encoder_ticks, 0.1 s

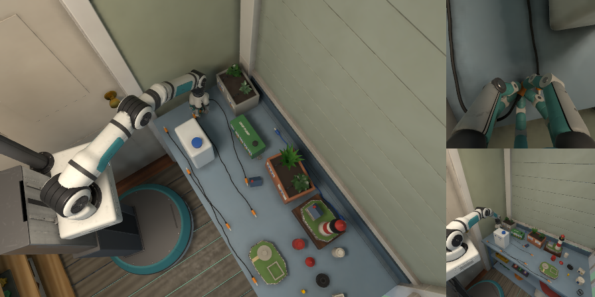R joints -38 85 45 -4 58 -90, 585 390 33, -8 -14 -99, -66 75 -5, 10, tips 0 -12 145, 19 -6 144, 8 11 146, -7 11 145, -12 -5 145. Torso joints 874. Base. Camera 530 -332 1474, 7 32 -95, 95 -32 -4
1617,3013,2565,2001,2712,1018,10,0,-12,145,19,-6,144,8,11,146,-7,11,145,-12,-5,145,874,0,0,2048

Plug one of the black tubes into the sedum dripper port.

1616,2989,2588,2001,2714,1018,0,0,0,139,9,-3,139,-3,-4,135,1,-2,135,2,2,136,874,0,0,2048
